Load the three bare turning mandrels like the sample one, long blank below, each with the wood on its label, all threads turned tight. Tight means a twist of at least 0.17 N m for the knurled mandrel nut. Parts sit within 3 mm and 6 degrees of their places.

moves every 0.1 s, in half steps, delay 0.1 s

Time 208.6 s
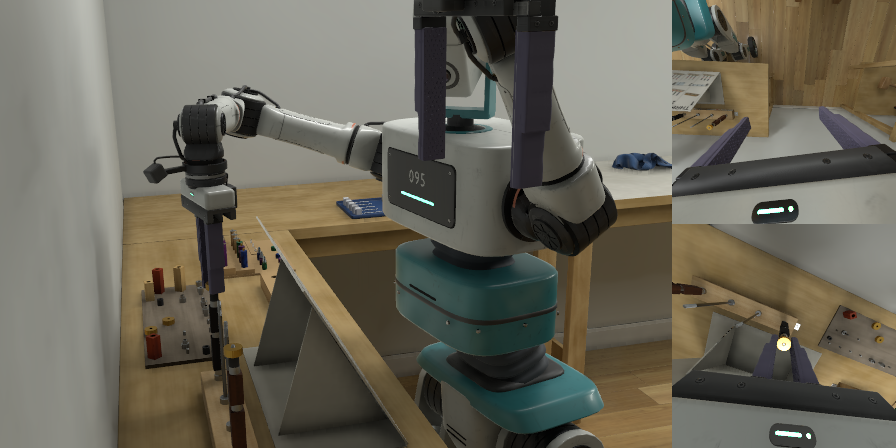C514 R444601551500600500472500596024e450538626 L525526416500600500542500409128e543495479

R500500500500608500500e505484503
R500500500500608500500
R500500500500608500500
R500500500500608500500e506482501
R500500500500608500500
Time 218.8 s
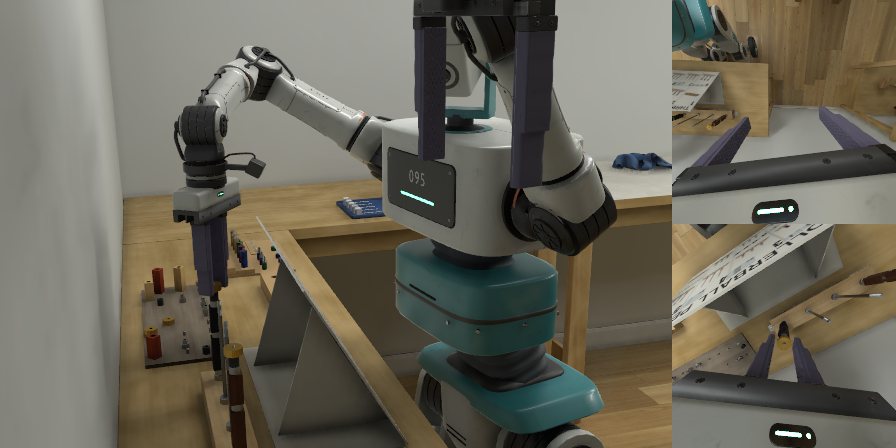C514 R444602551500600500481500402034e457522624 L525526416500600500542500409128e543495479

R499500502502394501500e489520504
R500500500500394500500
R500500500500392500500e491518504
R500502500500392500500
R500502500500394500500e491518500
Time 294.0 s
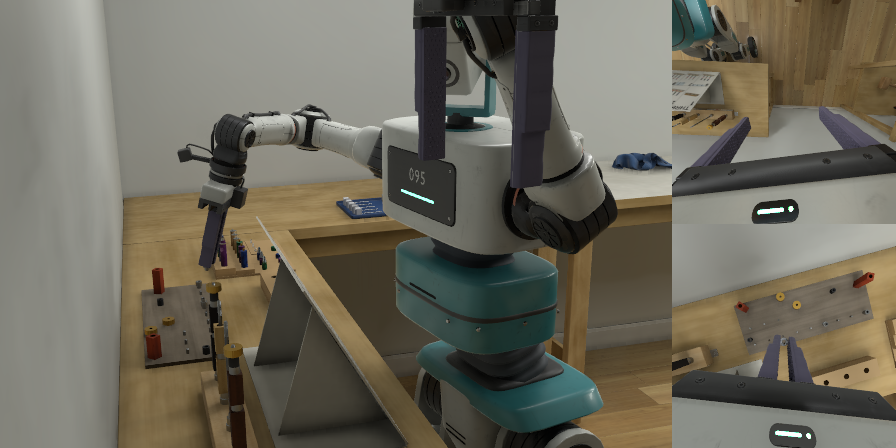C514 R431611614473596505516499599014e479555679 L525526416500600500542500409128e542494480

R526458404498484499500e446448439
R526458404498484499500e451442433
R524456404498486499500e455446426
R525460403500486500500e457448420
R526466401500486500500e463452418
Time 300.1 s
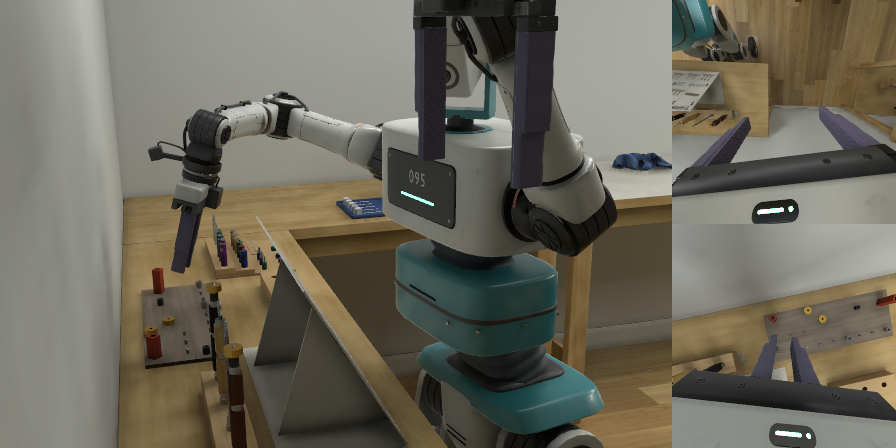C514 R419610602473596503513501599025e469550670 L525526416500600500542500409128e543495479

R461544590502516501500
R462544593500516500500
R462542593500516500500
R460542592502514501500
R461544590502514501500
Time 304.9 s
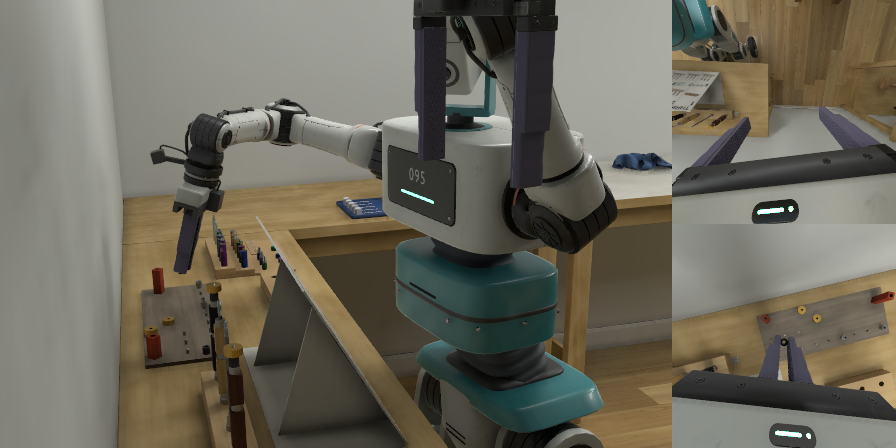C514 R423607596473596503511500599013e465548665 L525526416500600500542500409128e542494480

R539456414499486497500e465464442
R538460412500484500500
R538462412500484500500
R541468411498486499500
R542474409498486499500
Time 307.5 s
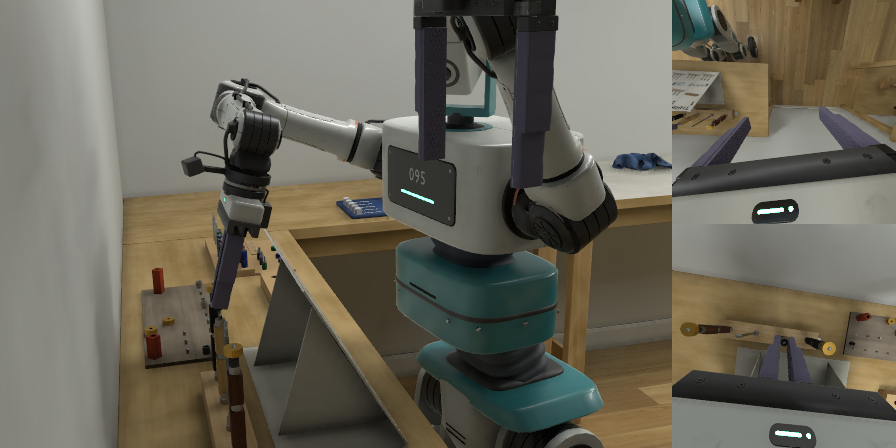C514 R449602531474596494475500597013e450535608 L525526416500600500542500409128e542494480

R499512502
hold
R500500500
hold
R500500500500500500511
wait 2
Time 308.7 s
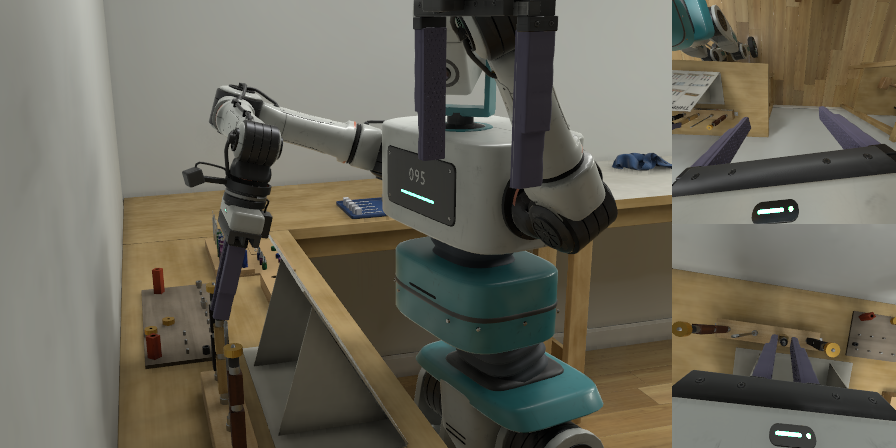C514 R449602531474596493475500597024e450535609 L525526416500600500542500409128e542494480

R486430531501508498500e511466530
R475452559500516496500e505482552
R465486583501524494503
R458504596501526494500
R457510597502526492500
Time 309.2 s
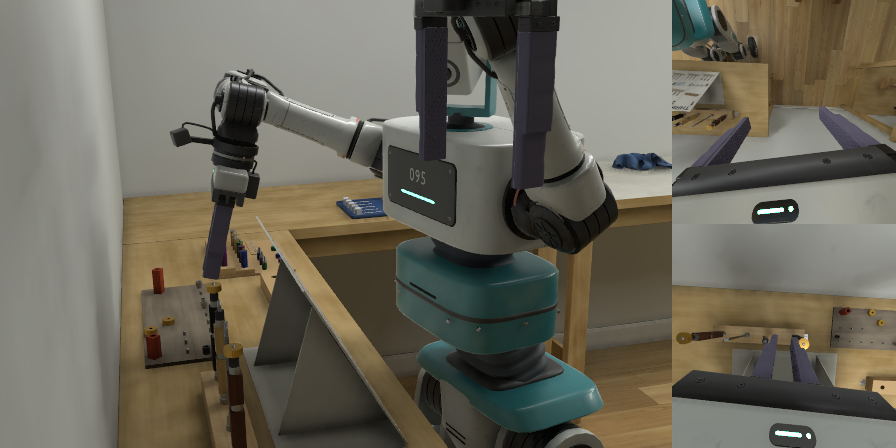C514 R444591543476597496487501599024e451531620 L525526415500600500542500409128e542494480

R458516596502526492500
R459524594501528494500e513520576
R460532592501528494500
R462536588501526494503
R463544587501526494500
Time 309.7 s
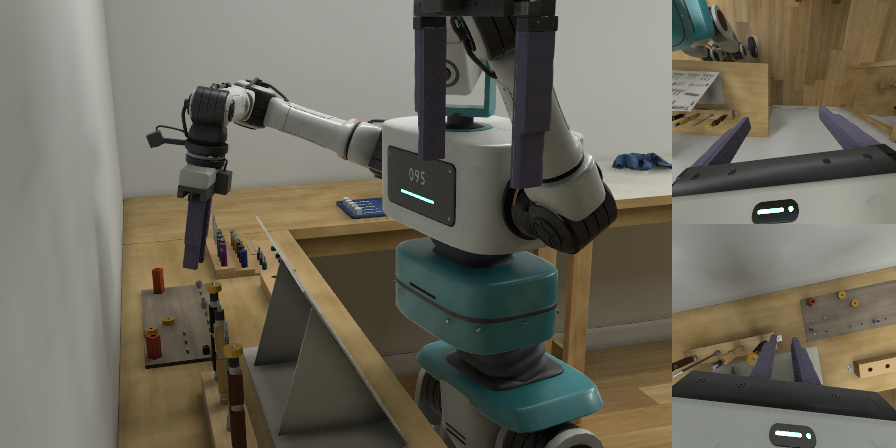C514 R431597571484599502515501599030e455540646 L525526416500600500542500409128e542494480

R465550583499526493500
R466556581499526493500
R464556580498528495500e526526551
R464556580498528495500
R465556579498526495503
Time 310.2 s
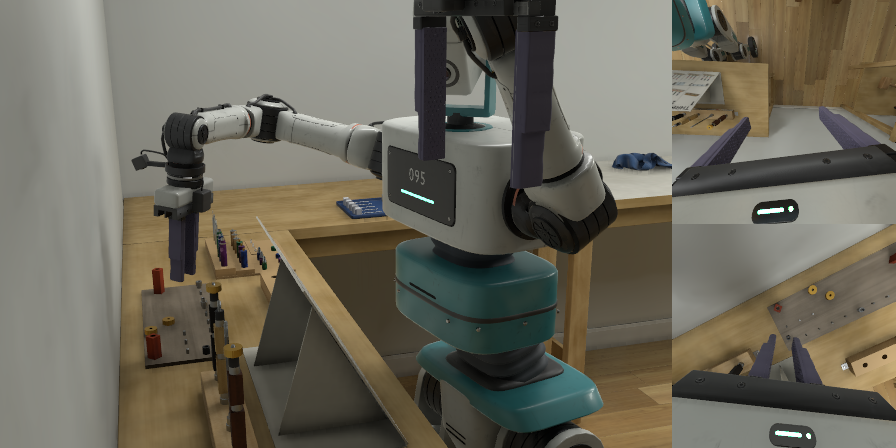C514 R421612594491600504540500592030e461549660 L525526416500600500542500409128e542494480

R467558579498526495500
R464558580497526496504
R464556580497526496500
R467556579496526496500
R467556578496524496500
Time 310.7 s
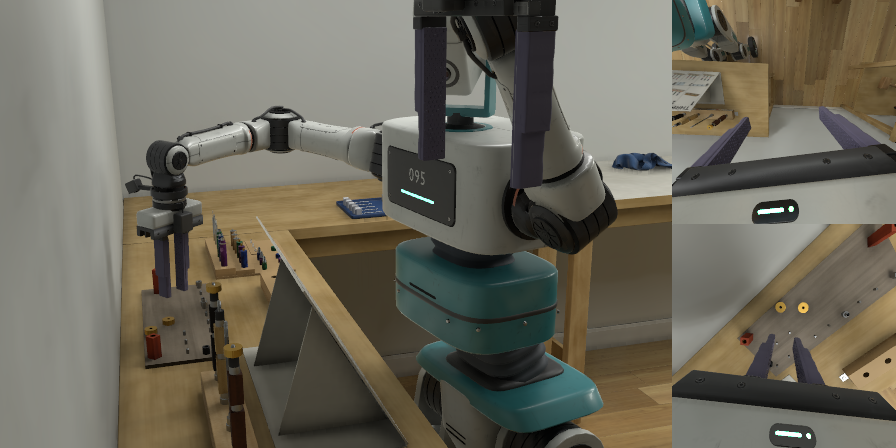C514 R412628616497600502561500579034e467556669 L525526416500600500542500409128e542494480

R469556570497522496500
R479548546498516499500
R492536521e502504501
R497520505e497496496
R498506499500500500500
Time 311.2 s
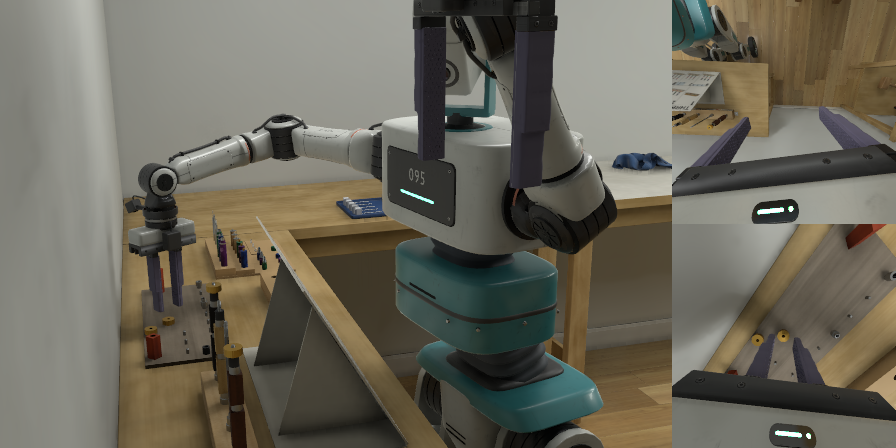C514 R407640629500600500572500570034e468558670 L525526416500600500542500409128e542494480

hold
hold
hold
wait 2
R501498498
hold
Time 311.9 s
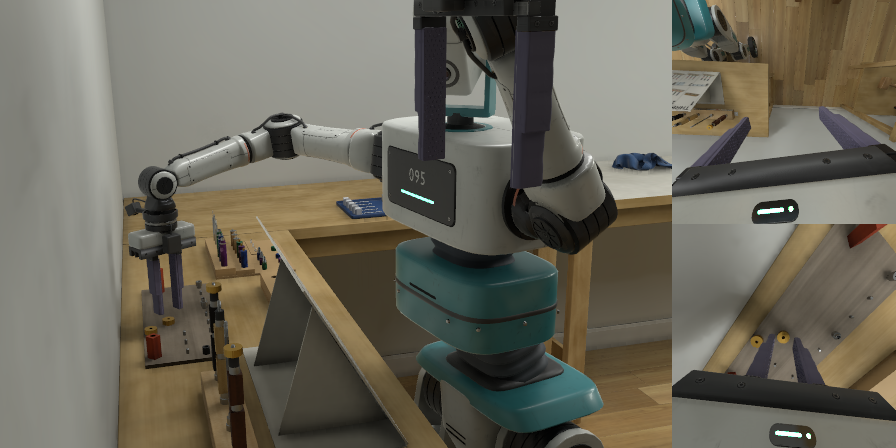C514 R407640629500600500572500570034e468558670 L525526416500600500542500409128e542494480

R500500500
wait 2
R497514501
R496528500
R496534500
R498530499500500500466
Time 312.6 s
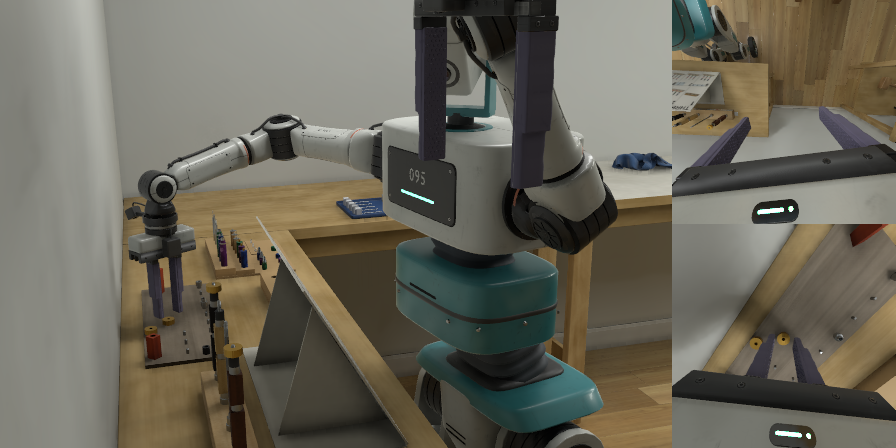C514 R406644629500600500572500570034e467559668 L525526416500600500542500409128e542494480

R500518500
hold
hold
hold
hold
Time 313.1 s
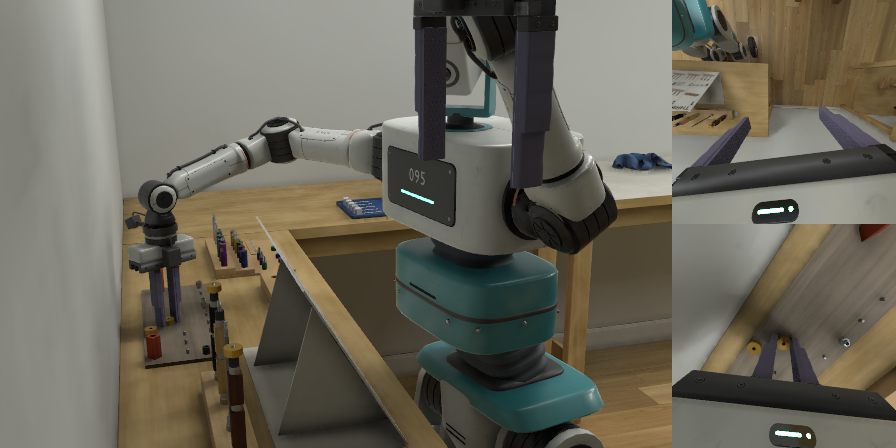C514 R406648629500600500572500570024e466560668 L525526416500600500542500409128e542494480

R500496500
R500484500
R502466496500498500500
R516444481500486500500
R533430461500472500500
R548432446502460501500
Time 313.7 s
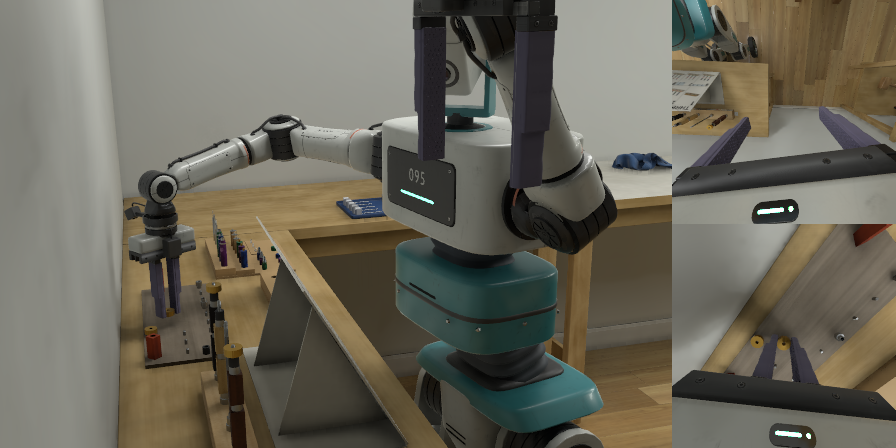C514 R408638626500600500566500575024e468557670 L525526416500600500542500409128e542494480

R556438434501450498500
R558442429499448497500
R558442426499448497500e488478485
R553442426500446500500e482472478
R546442422500446500500
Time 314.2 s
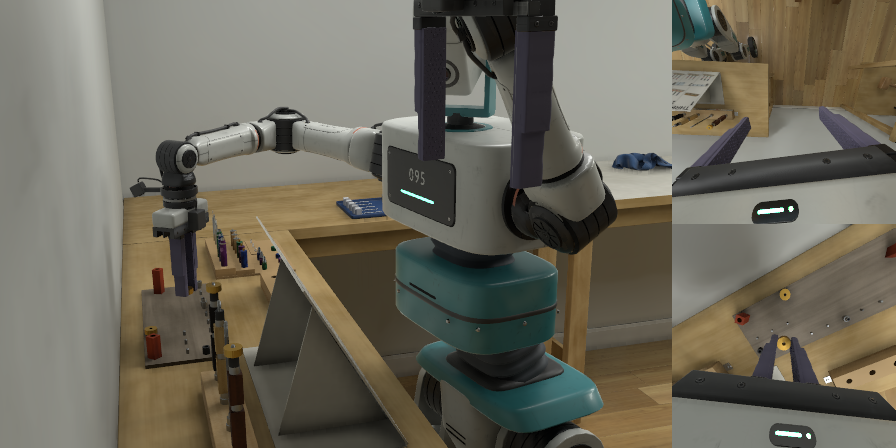C514 R423621608499600500525500597024e467552668 L525526416500600500542500409128e542494480

R539440419499446497500
R532438415499446497500
R524440413500448500500
R517442412500448500500
R519446409498446499500e468464426
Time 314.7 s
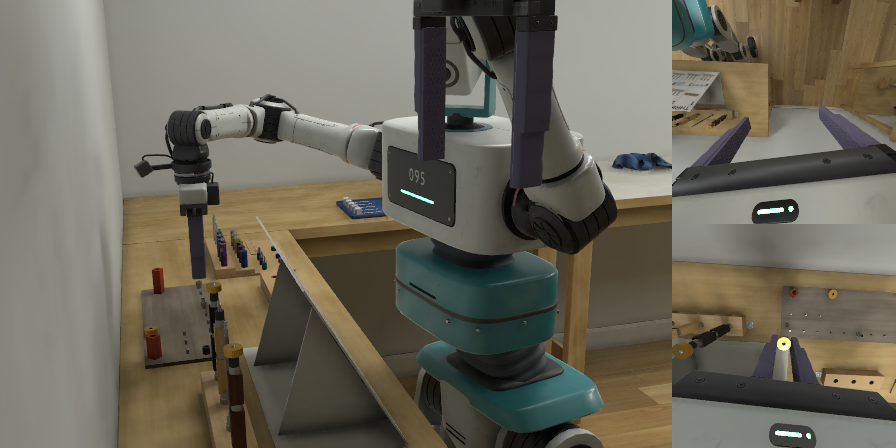C514 R432605585499600501475499597024e457545653 L525526416500600500542500409128e542494480

R521454405498446499500e473464421
R527464402500446500500e474472418
R533474400500446500500e477478412
R539486401498446499500e483484413
R541496402498446499500e488492413
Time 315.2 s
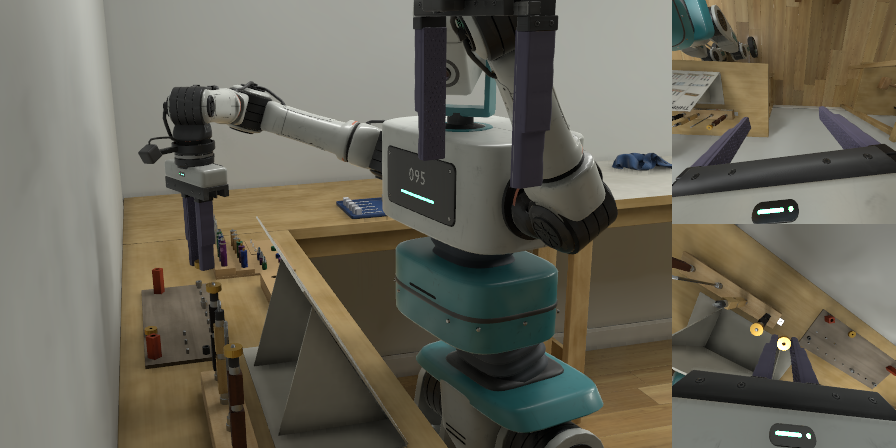C514 R439595558500600501430499571024e450537629 L525526416500600500542500409128e542494480

R542502404498448499500e492496413
R541504411497454501500e497498418
R533506431499466502500e500500437
R522504457500478500500
R510500480498488499500
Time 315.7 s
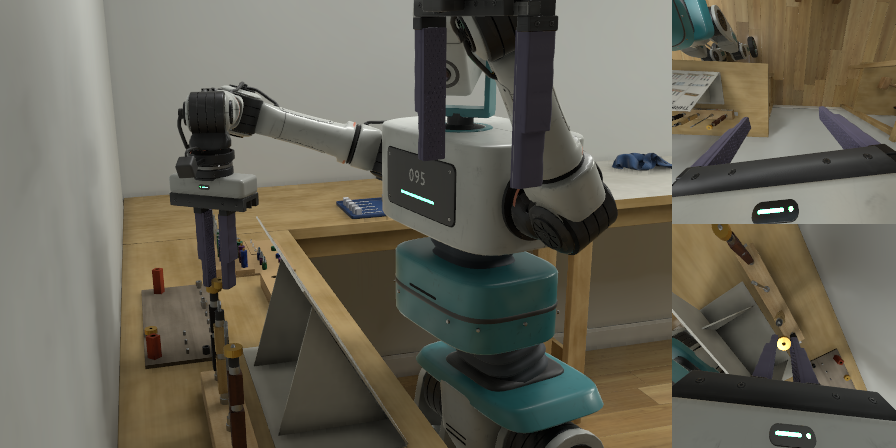C514 R450595536500600501407499537024e450536609 L525526415500600500542500409128e542494480

R503500495
hold
hold
R496502491
R493506483
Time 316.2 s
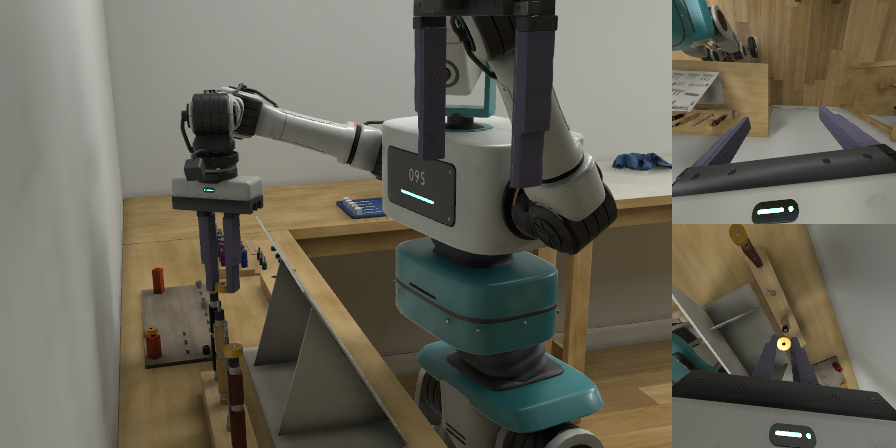C514 R450595534500600500406500533024e450537608 L525526416500600500542500409128e542494480

R493510483
R494512486
R497514492
R499514497
R500516500
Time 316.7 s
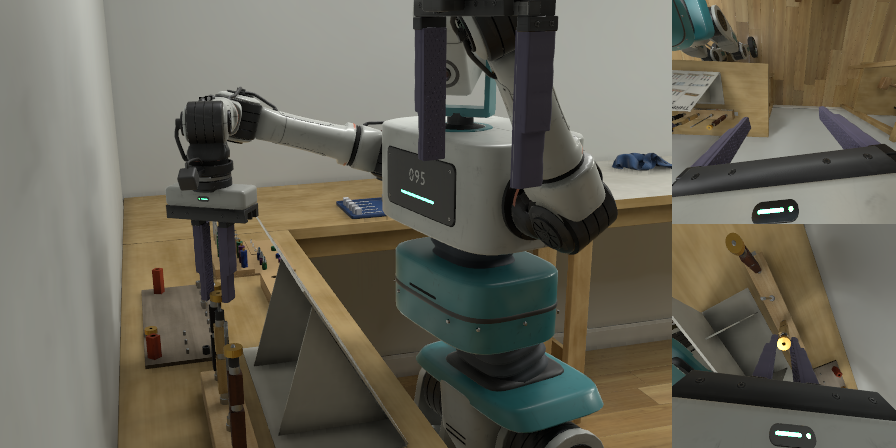C514 R449599530500600500406500533024e449539605 L525526416500600500542500409128e542494480

R500516500500506500500
R500510500500544500500e502494501
R500504500500584500500e504486502
R500504500500602500500
R500504500500606500500
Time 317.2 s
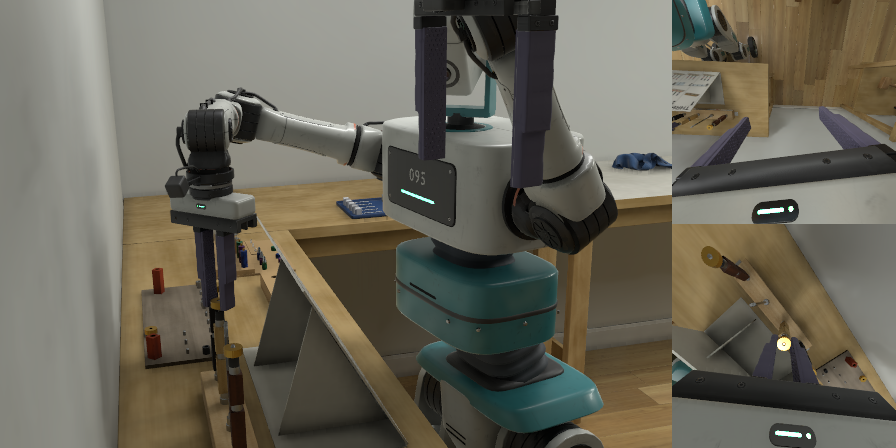C514 R449601531500600500427500569024e450537606 L525526416500600500542500409128e542494480

R500504500500608500500e504486500
R500504500500608500500
R500504500500606500500e507480499
R501504498500606500500
R501504498500606500500
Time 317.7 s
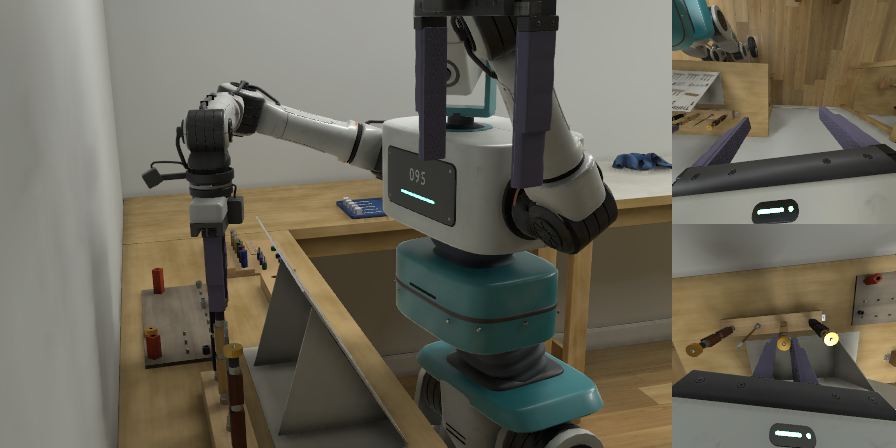C514 R449601531500600500519500598024e451533606 L525526416500600500542500409128e542494480

R501504498500606500500e507482499
R501504498500608500500
R501504498500608500500e508480497
R501504498500606500500
R501504498500606500500e511478496
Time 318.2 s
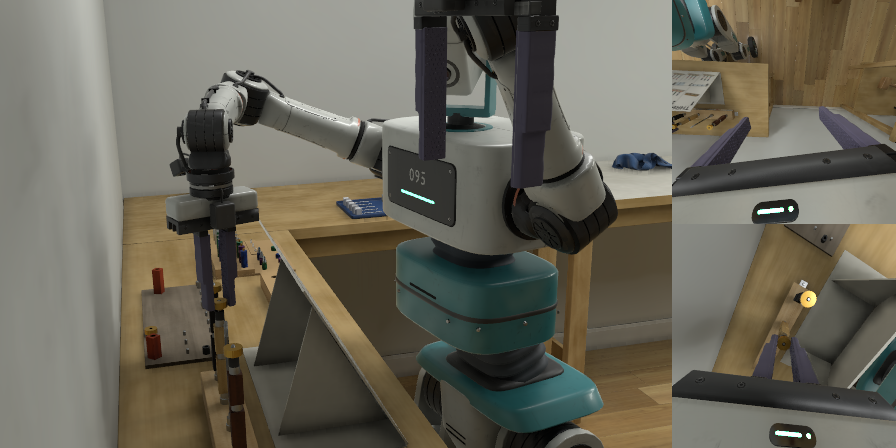C514 R449601531500600500593500537024e453528606 L525526416500600500542500409128e542494480

R501504498500606500500
R499504497500606500500
R499504497500606500500e512478495
R499504497500606500500
R499504497500608500500e515476492
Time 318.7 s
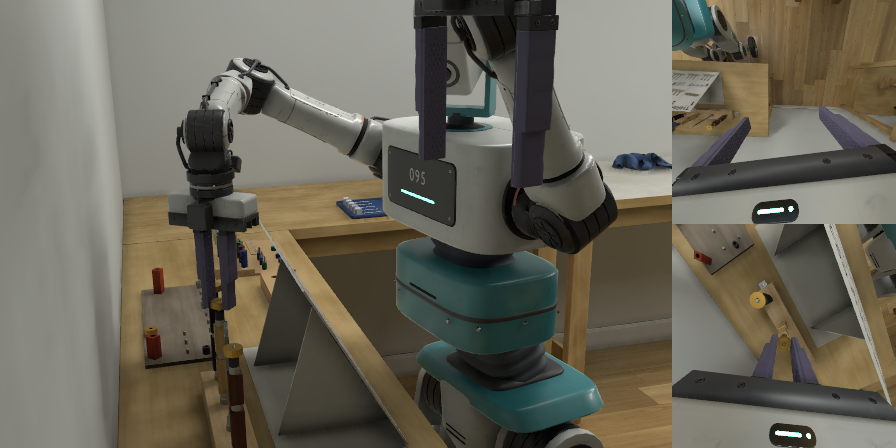C514 R449601531500600500582500442024e456522605 L525526416500600500542500409128e542494480

R499504497500608500500
R499504497500606500500e518474491
R499504497500606500500
R499504497500606500500
R499504497500606500500e519476489
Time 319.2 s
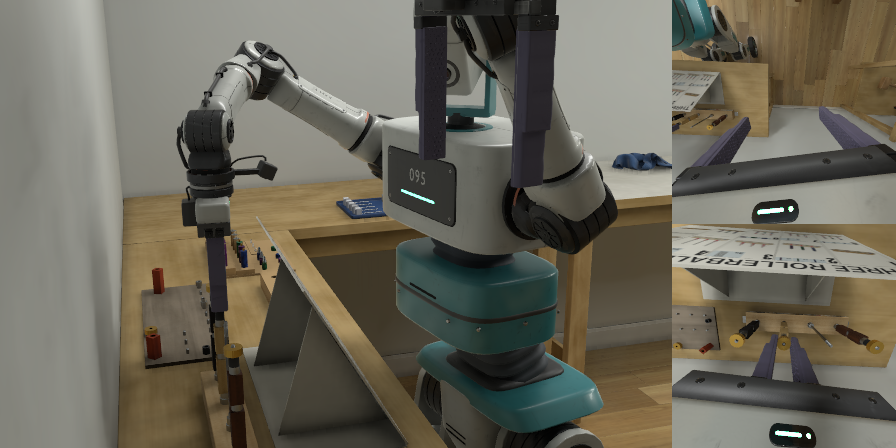C514 R449601531500600500495500400024e461516603 L525526416500600500542500409128e542494480

R498504499500606500500e513484493
R498504499500606500500e504494496
R498504499500606500500e501500498
R498504499500600500511
R498504499500564500500
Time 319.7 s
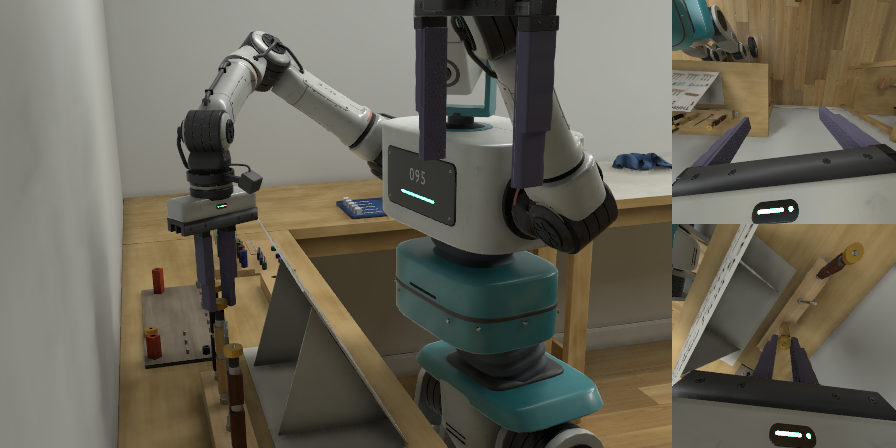C514 R449601531500600500414500449024e463513602 L525526416500600500542500409128e542494480

hold
hold
R500500500500492500500
R502498501500454500500
R500500500500416500500
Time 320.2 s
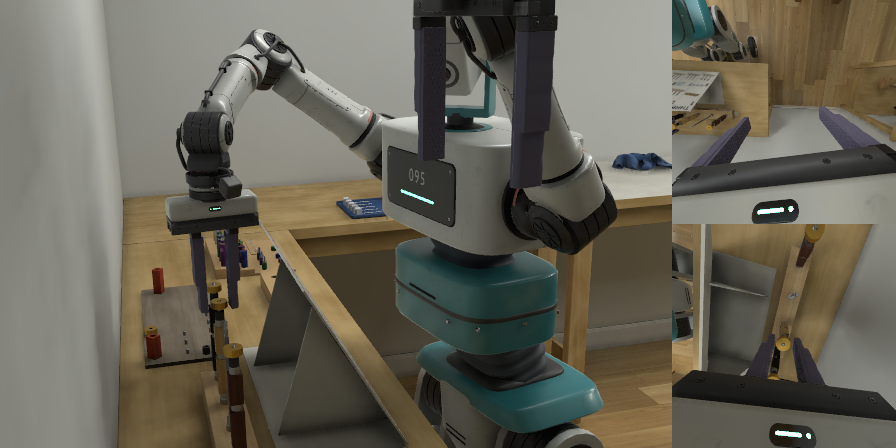C514 R449601530500600500408500460035e462514602 L525526416500600500542500409128e542494480

R500500500500398500500e480524508
R500500500500394500500
R500500500500392500500e483524507
R499500502500392500500
R500500500500392500500e487522504
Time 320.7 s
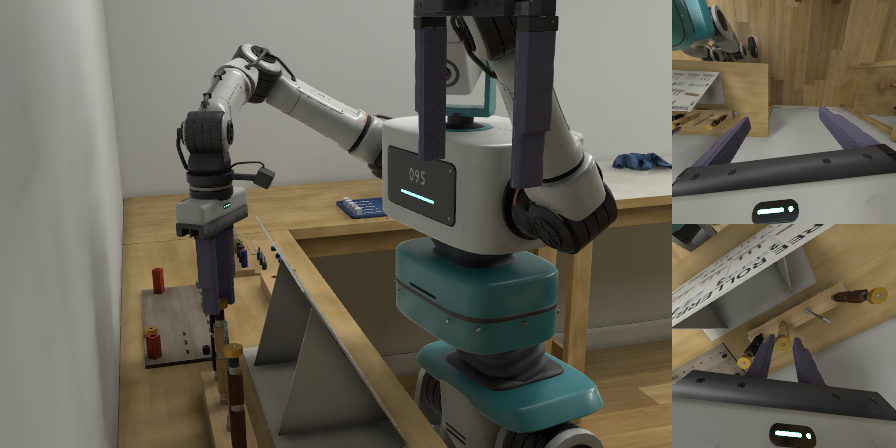C514 R449601531500600500482500402035e457521604 L525526416500600500542500409128e542494480

R500502500500394500500
R500500500500394500500
R500500500500392500500e490520502
R500500500500392500500
R500500500500394500500
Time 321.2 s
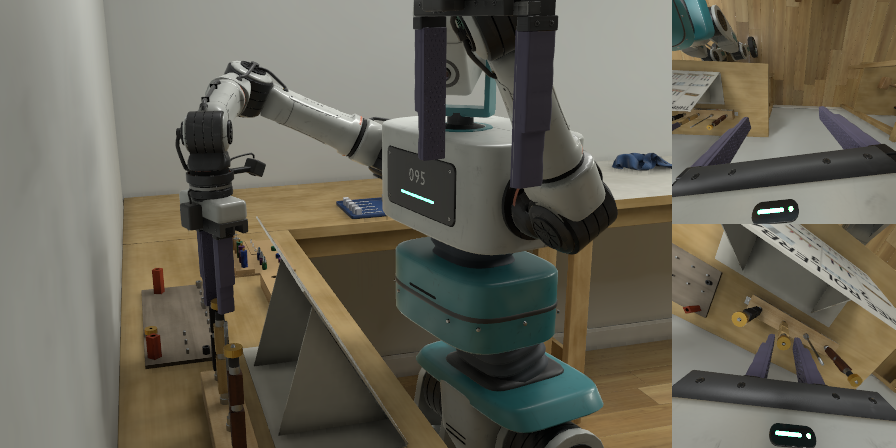C514 R449601530500600500574500432035e454527605 L525526416500600500542500409128e542494480

R500502500500394500500e491518500
R500500500499392502500
R500500500499392502500
R500500500502394501500e494516499
R500500500502394501500
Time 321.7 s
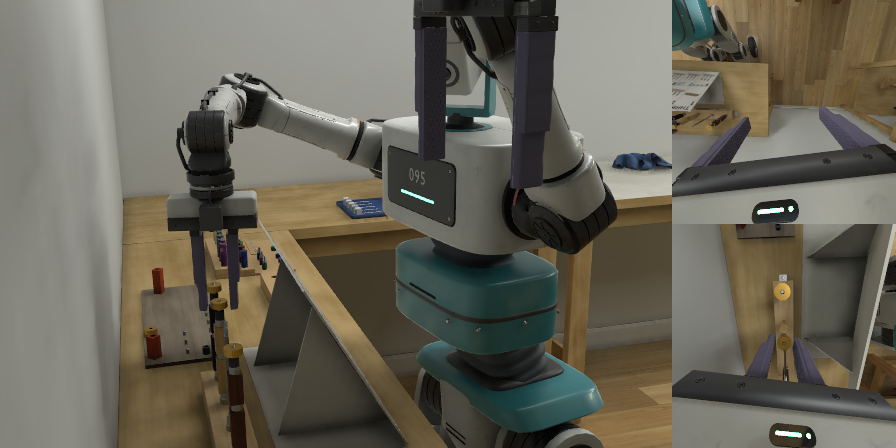C514 R449601531500600500596500527035e451532606 L525526416500600500542500409128e542494480

R500500500500392500500e496514500
R500502500500392500500
R500500500500394500500
R500500500500394500500e496514500
R500500500500392500500
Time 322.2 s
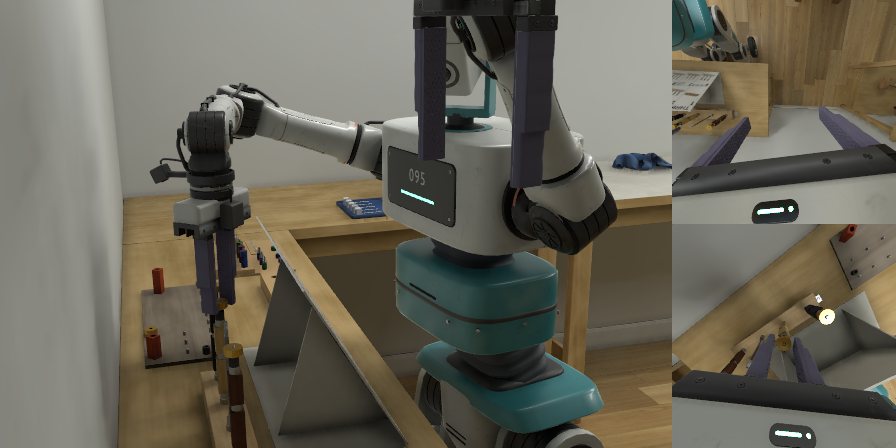C514 R449601531500600500529500596035e450537606 L525526416500600500542500409128e542494480

R500500500500392500500e496512498
R500500500500394500500
R500500500500394500500
R500500500500392500500e496512498
R500500500500392500500
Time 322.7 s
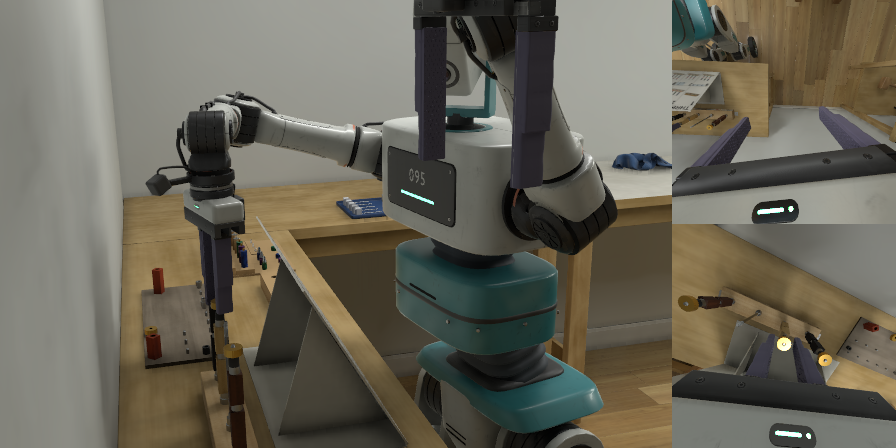C514 R449601531500600500434500575035e449541605 L525526416500600500542500409128e542494480

R500500500500400500466e498508499
R500502500500434500500
R500500500500472500500
R500500500
hold
